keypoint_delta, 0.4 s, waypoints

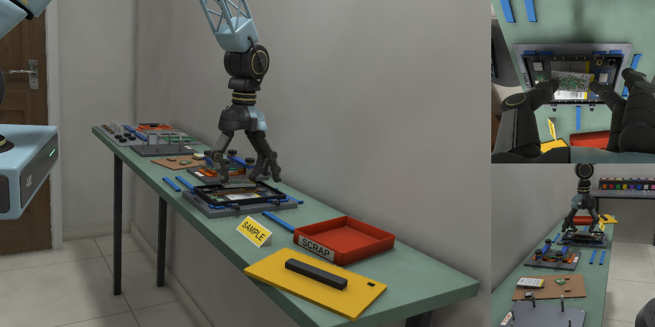R 5 288 1077, 0 100 0, 90 0 44, 56, tips 0 -39 176, 30 95 176, 0 41 178, -30 95 177. Camera 360, 2 23 97, 100 -8 0

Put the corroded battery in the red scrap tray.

R535499459507499537494500464t500530490m500454482r500500500
